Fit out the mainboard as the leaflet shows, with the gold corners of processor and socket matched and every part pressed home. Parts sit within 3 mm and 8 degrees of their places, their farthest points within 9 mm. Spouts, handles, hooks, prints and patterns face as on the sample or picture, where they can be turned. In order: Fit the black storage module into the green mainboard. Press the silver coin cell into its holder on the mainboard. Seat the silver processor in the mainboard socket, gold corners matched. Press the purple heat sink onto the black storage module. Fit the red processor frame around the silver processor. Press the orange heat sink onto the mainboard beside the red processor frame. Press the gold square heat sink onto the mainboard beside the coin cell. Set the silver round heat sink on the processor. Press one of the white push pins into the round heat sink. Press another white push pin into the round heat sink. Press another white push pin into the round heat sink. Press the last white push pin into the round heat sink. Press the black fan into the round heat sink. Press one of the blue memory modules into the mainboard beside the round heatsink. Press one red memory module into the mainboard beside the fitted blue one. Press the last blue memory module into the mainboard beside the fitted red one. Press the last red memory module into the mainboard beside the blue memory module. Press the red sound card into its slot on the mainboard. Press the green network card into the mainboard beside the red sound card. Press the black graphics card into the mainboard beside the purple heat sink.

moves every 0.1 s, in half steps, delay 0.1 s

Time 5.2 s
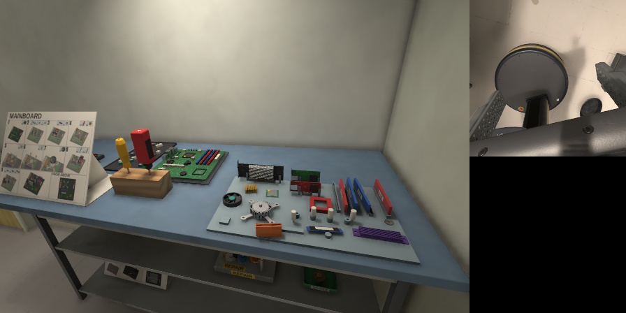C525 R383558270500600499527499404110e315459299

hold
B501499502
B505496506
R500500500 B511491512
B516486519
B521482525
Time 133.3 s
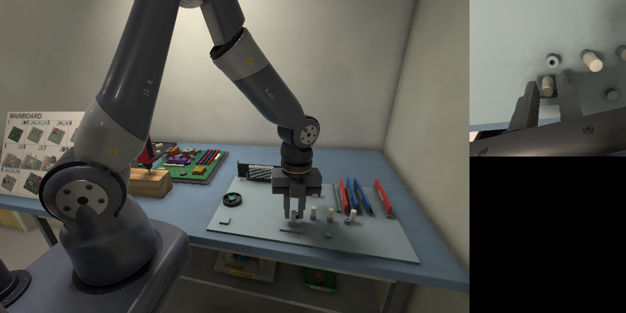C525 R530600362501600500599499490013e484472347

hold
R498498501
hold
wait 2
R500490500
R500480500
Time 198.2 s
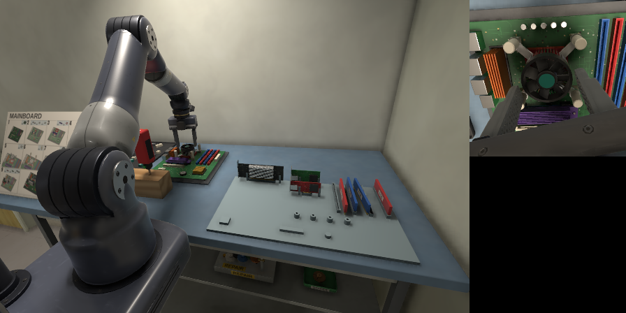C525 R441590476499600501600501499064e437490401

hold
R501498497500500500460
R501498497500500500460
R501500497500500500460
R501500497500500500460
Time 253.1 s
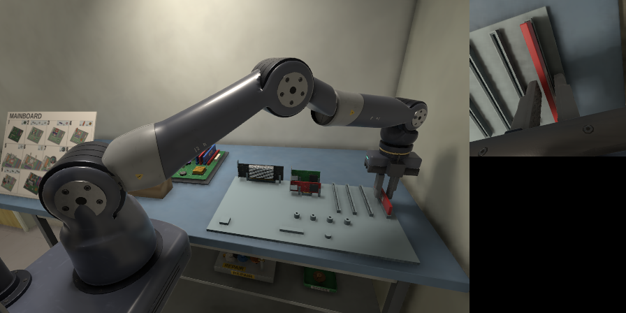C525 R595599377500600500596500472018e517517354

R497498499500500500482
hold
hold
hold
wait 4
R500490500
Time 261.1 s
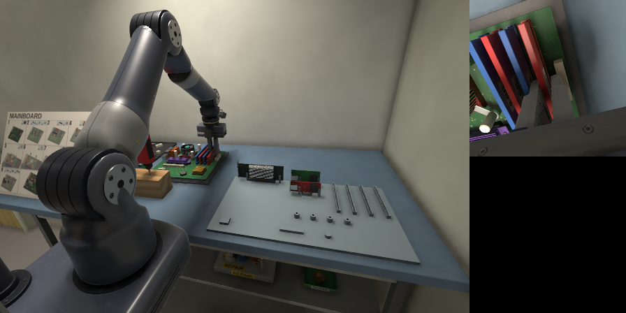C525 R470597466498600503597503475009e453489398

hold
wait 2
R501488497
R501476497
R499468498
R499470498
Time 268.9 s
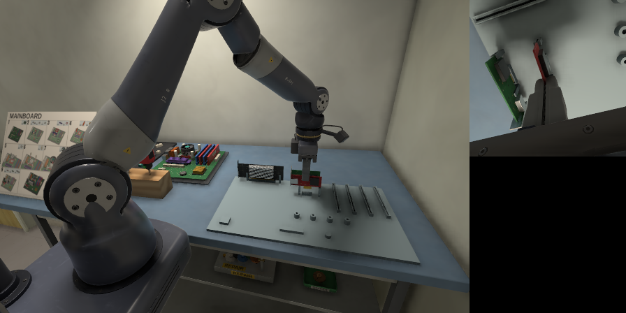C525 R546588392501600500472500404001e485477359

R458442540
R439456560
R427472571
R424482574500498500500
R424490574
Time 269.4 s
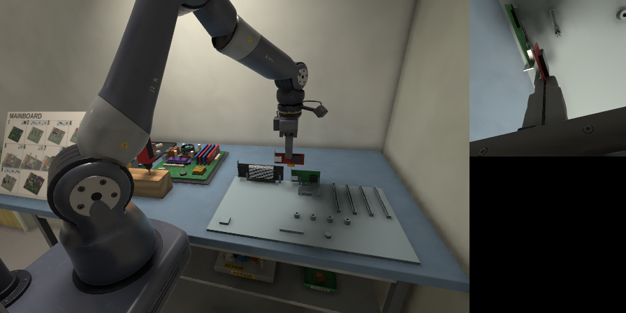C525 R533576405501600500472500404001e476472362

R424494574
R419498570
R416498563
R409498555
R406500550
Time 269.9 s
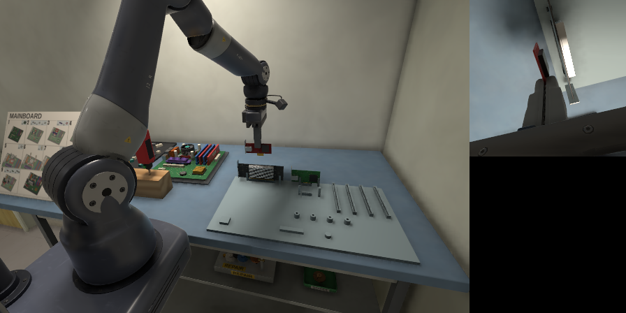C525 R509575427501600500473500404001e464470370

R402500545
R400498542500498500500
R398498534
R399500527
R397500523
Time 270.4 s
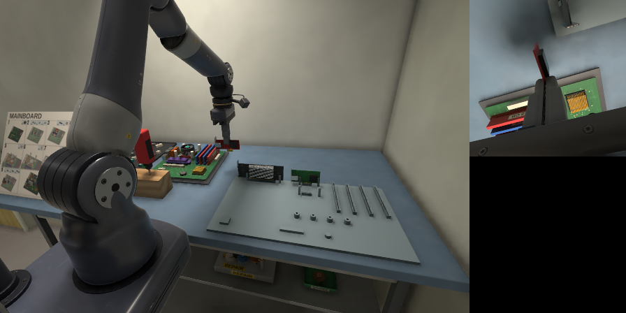C525 R482575438502600500474500404001e452469374

R396498517
R392498510501498502500
R394498504
R393502495
R394504488
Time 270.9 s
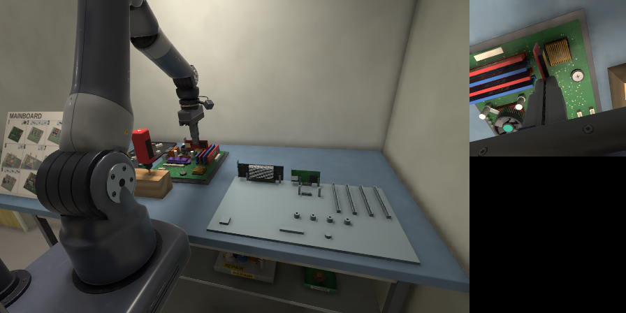C525 R455575442501600500474501403001e442467374

R394508484
R397514485
R402528486500498500500
R414540487
R436548491
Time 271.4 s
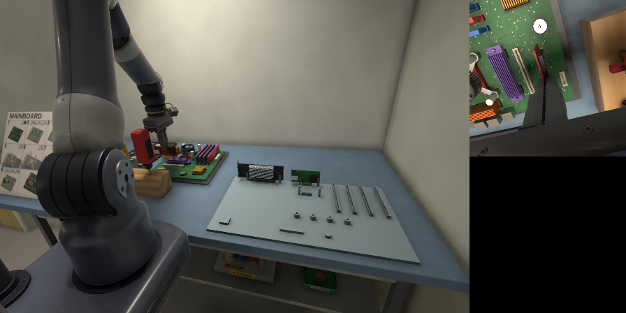C525 R424580439502600500475501403001e428467375

R463548495
R485538497
R496524497
R501510497
R504504498
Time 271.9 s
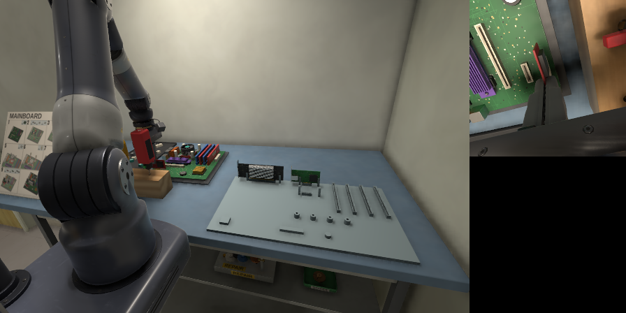C525 R416590438501600500475501403001e425471380

hold
R502498499
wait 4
R503498496
hold
hold
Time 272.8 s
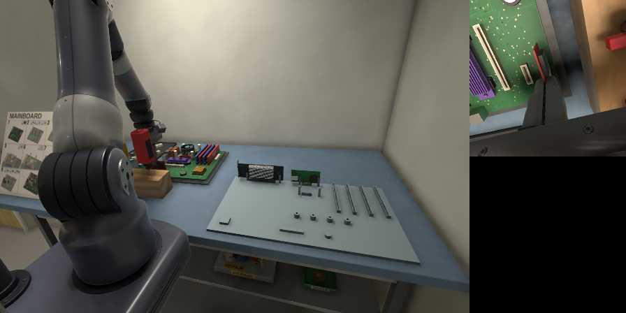C525 R417591438501600500475501403001e425471380

R504500498
hold
hold
R498500501
R495504503
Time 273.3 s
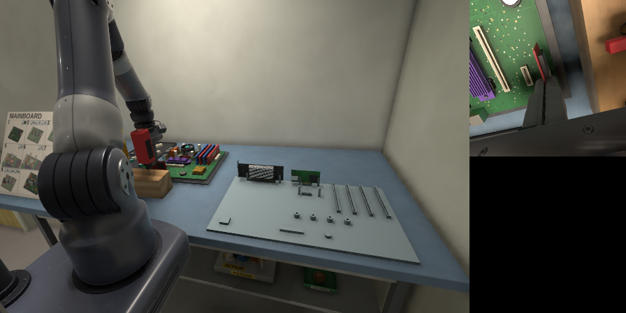C525 R417591438501600500475501403001e425471380

R496508502501502502500
R500512500
R502516499
R502520499
R502526499
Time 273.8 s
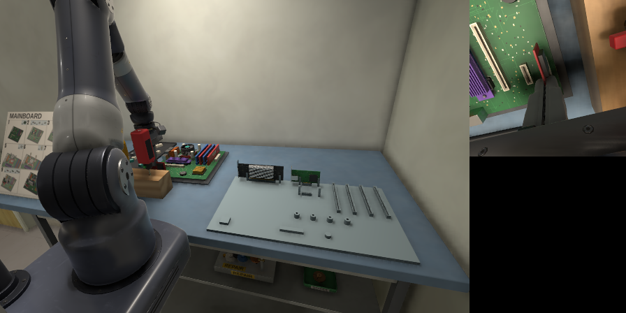C525 R416592439501600501475501403001e425472381

R502530499
R502534499
R502536499
hold
hold
R502516499
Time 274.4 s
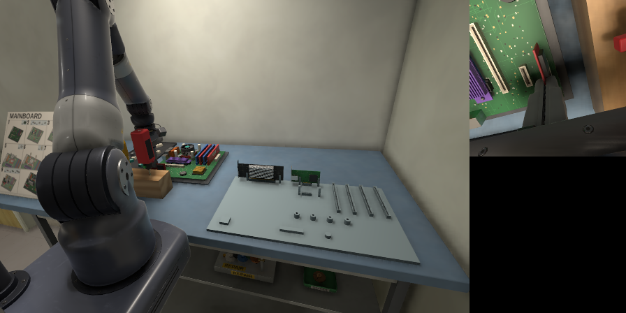C525 R416594439500600501475501403001e425472382

R502504499
R502500499
hold
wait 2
R502500499502500499512
hold
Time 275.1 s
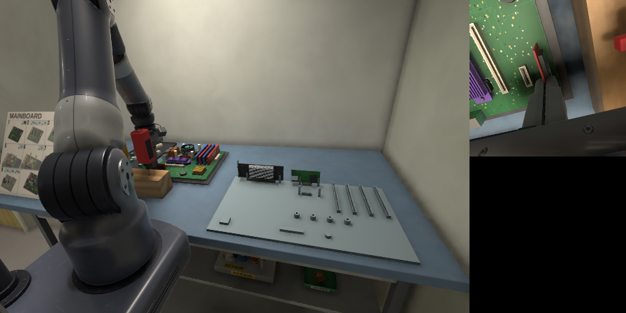C525 R416594439500600501475501403001e425472382

hold
hold
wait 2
R501490497500500500507
R502478499
R506462499
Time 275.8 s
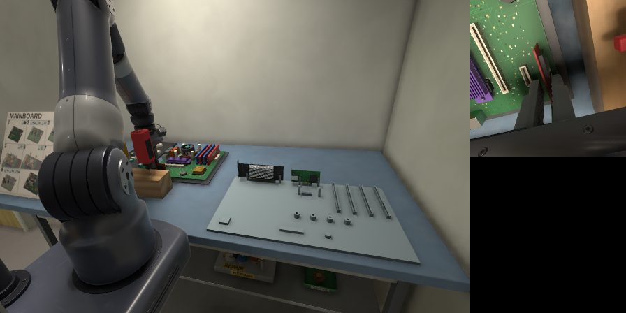C525 R416592439501600501475501403019e425471381

R516448501
R544444502
R572448503
R593462505
R602476505500502500500
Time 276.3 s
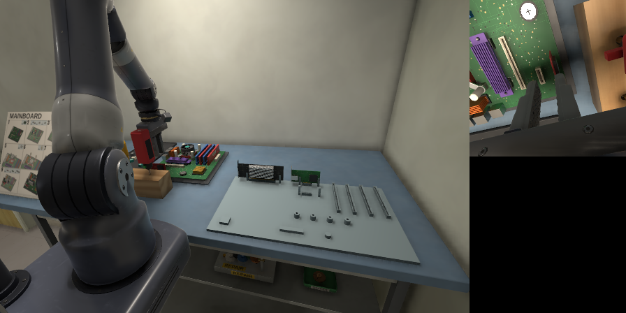C525 R428579439501600501475501403020e432466373

R605486506502502499500
R605492506
R607496502
R607498497502500499500
R604500492
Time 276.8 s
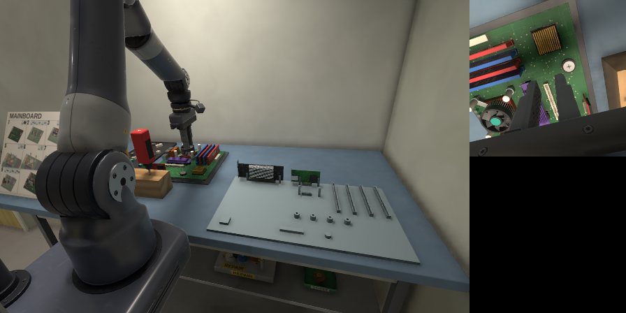C525 R457576441501600502474502404020e444467373

R606500487
R604500483
R605498481501502497500
R605498476
R603500473
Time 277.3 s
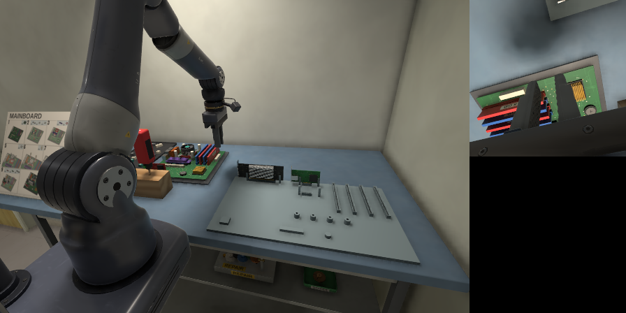C525 R486576437502600503473503404020e456469373

R601500469502500499500
R599498465
R599498461
R597500457501502497500
R595500452
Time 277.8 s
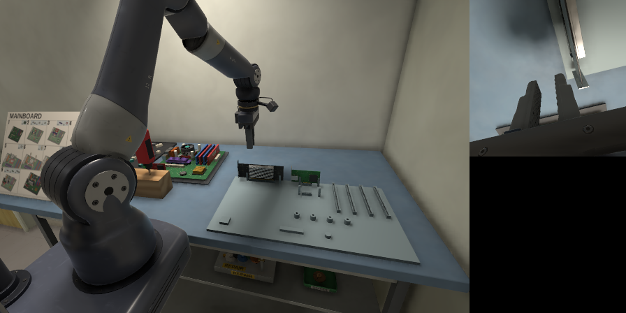C525 R513576427502600503473504404020e469472370

R592500447
R591502445502500499500
R588506444
R585512446
R580518451
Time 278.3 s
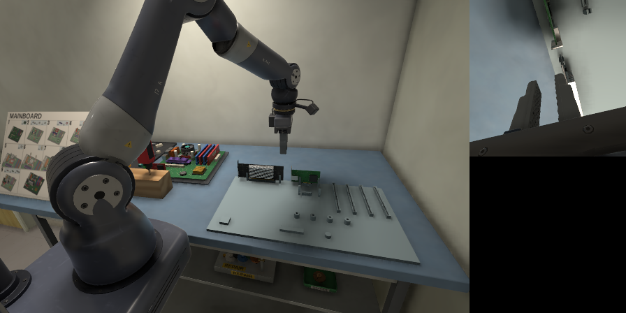C525 R539578413502600504472505404020e481477365

R563528460
R543534470
R522528486
R508518494
R499510498
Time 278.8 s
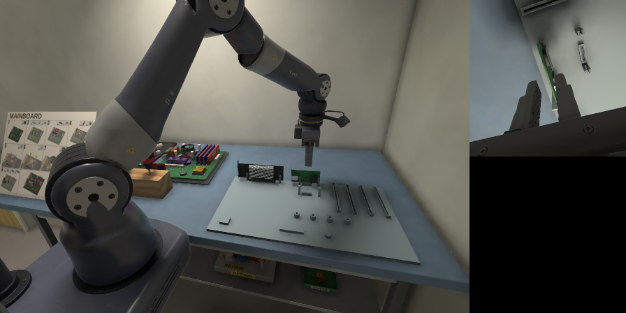C525 R552585405502600504472505404020e489482364

hold
hold
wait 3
R497500499
R496500500
hold
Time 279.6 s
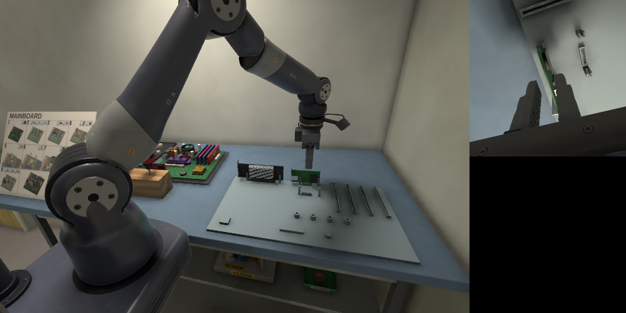C525 R551586405503600504472505404020e489482364

hold
hold
R503504501498500501500
R504510503496500502500
R501520502495500503500
R500528500495500503500
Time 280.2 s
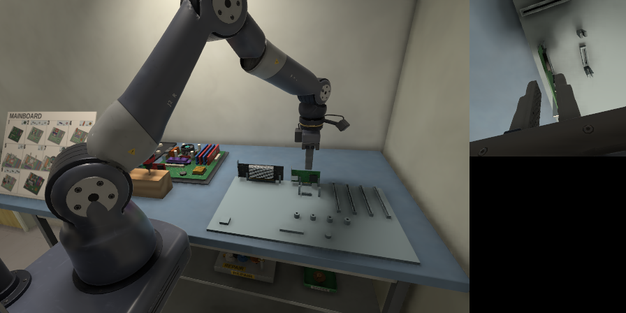C525 R552588405502600502472503404020e491485366

R499524498
R499516498
R499506498
hold
hold
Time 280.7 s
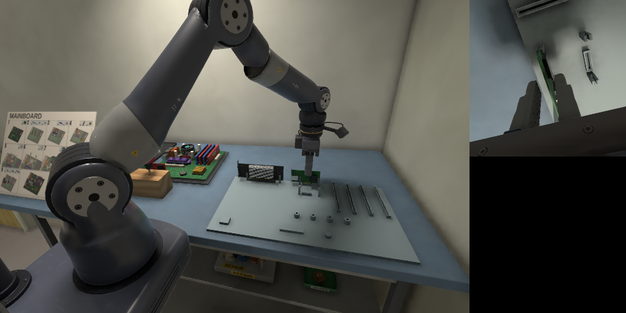C525 R552593405501600500472501404020e492487367

R497498499500500500480
hold
R497500499
hold
hold
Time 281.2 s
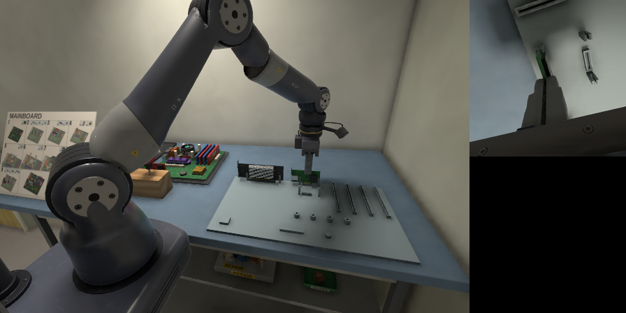C525 R552593405501600500472501404001e492487367

hold
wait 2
R499490498
R499480498
R499466498
R498454501
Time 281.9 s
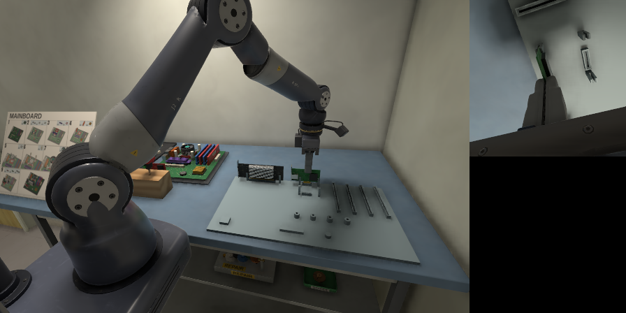C525 R552590405501600500472500404001e491485366

R498438501
R492426502
R464426508
R432436518
R409454525
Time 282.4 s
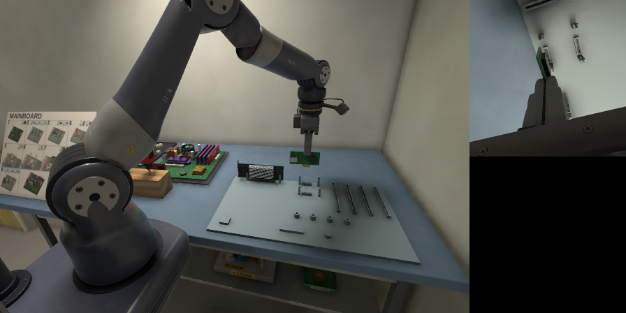C525 R546573407501600501472501404001e481476363

R401472527
R398486529
R398492529500498500500
R397496527
R397498527
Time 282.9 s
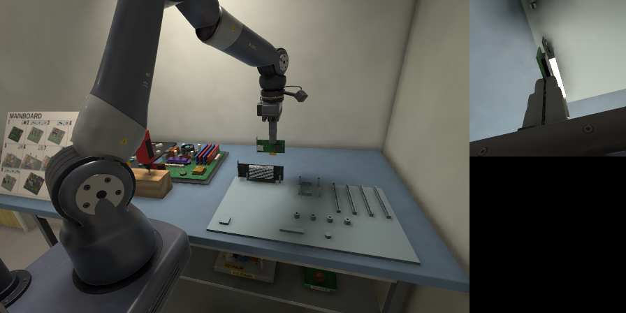C525 R519567415501600500473501404001e465467362

R395500528
R398500529
R398498529
R398498529
R398498529501498502500
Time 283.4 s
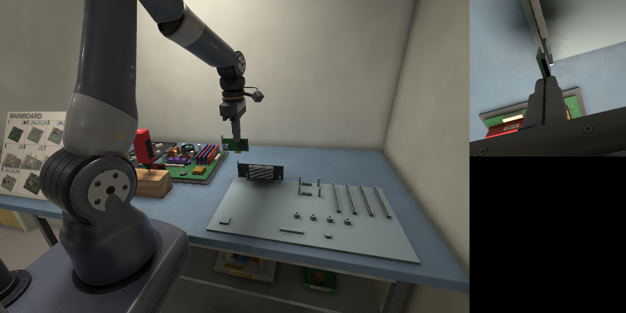C525 R494567423501600500473501404001e455463362

R398500529
R398500529
R397500527
R400498528
R399500531500498500500
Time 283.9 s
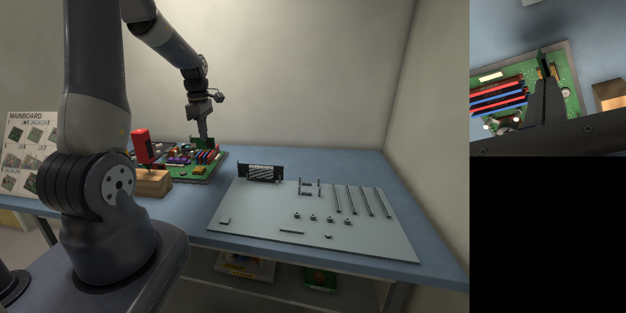C525 R463567432501600501474501404001e442462364

R398502529
R400506528
R401512527
R402522529
R412540526
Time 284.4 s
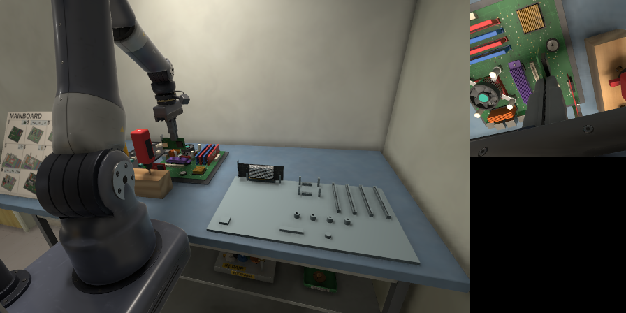C525 R437569440502600501474501403001e435464369

R427554521501498502500
R451560515
R472556508
R492540502
R499522498
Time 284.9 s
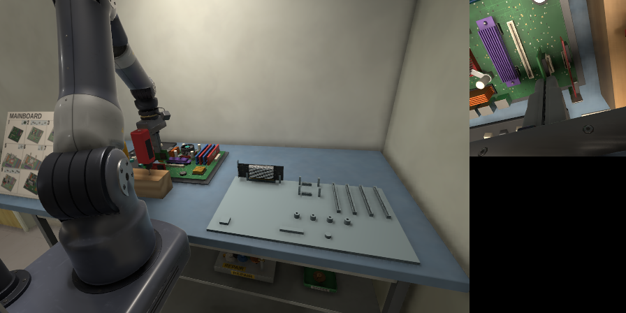C525 R420583445501600501475501403001e427470380

R501508497
R501504497
hold
hold
hold
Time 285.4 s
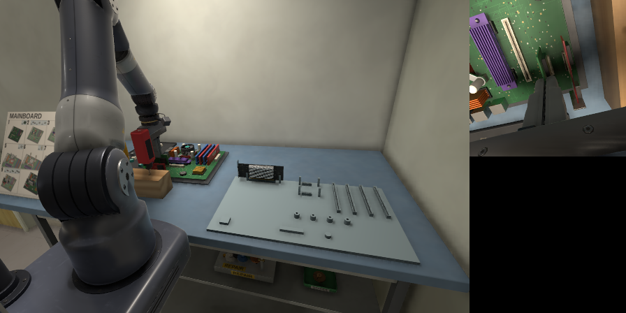C525 R419587445501600501475501403001e427472382

hold
hold
R505498497
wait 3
R500504496
R502510495498500501500
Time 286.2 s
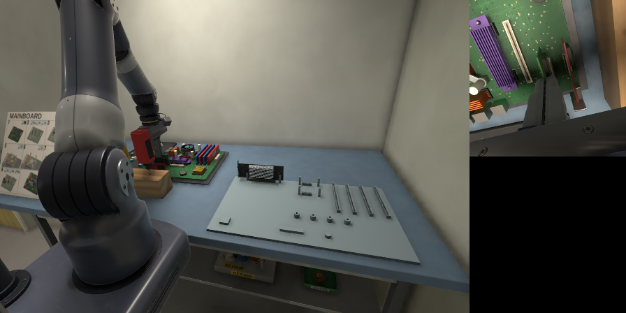C525 R420587445501600501475501403001e427472382

R502514495
R501514497
R501516497501502502500
R501522497
R501526497
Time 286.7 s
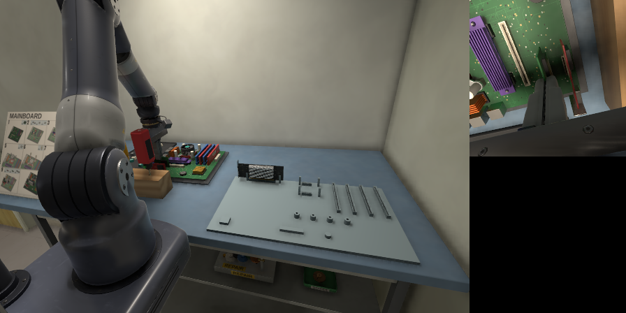C525 R420589445499600501475501403001e427473383

R501530497
R501536497497500499500
R501538497
R501532497
R501532497
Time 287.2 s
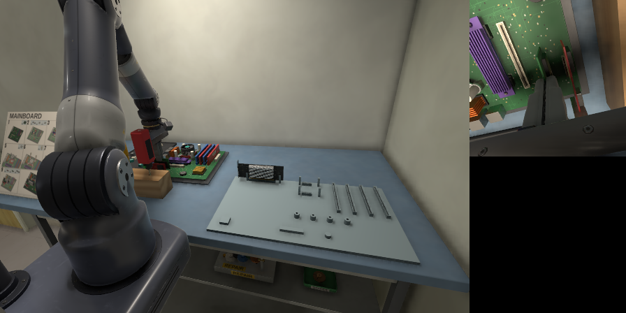C525 R420590445499600501475501403001e427473384

hold
hold
R501516497
R501504497500500500500
R501502497
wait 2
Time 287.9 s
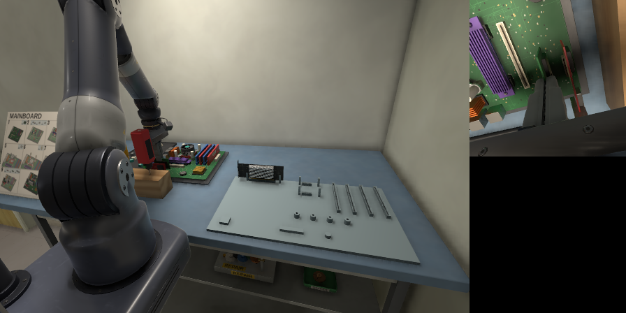C525 R420590445499600501475500403001e427473384

R501500497500500500512
hold
hold
hold
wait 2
R502490499500500500512
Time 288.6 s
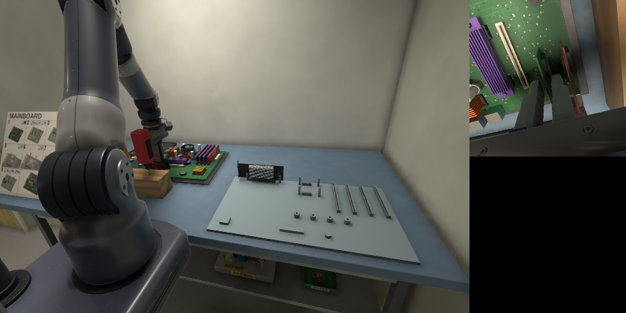C525 R420591445499600500475500403013e427473384

R502478499
R508460498
R520448491
R549446481
R576452473
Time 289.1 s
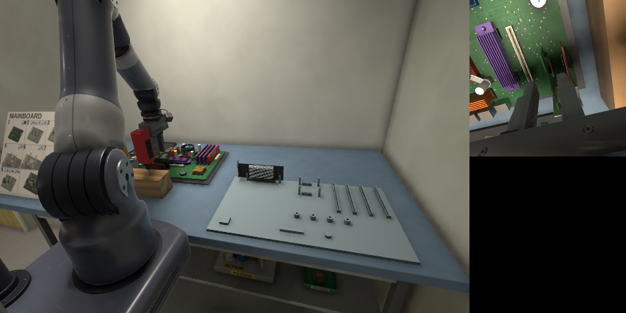C525 R425580443499600500475500403025e430468377

R594464468
R600478467500502500500
R602488466
R604494465
R604498465
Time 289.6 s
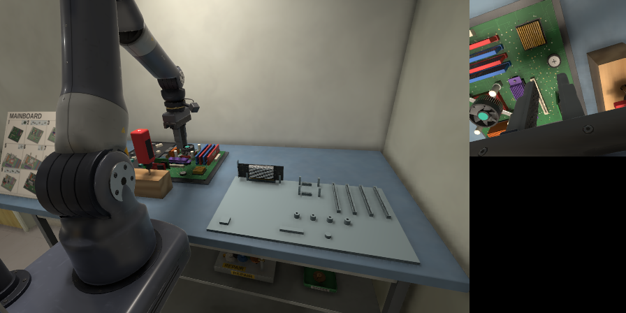C525 R452574434499600501474500404025e441464368

R604498465
R604500465
R602500466499502498500
R605500467
R603500468
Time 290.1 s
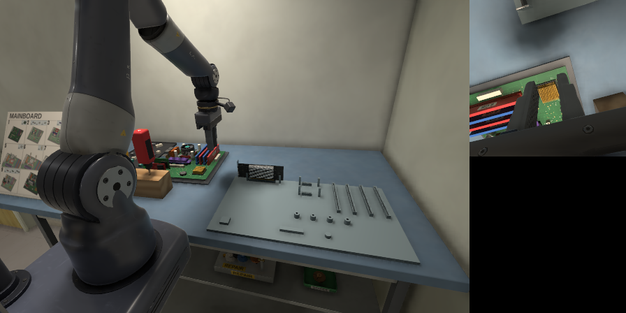C525 R481574425499600500473500404025e451464365

R602502466
R604506465501500497500
R600512467
R593518471
R574528477
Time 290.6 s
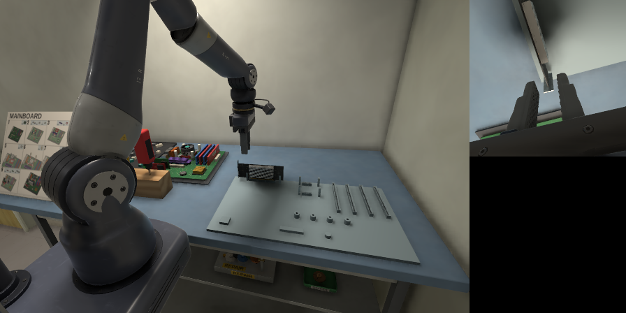C525 R506576417500600500473500404025e461466364

R552534484
R528528489
R509520495
R499512498
hold
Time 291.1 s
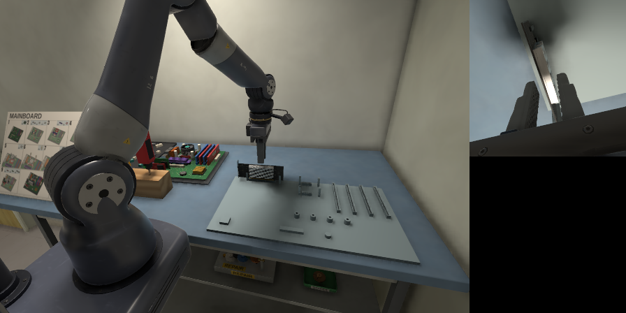C525 R516584414500600500473500404025e470471367

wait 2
R500500500
R500500500500502500500
R499506503
R500516504500502500500
R500532504
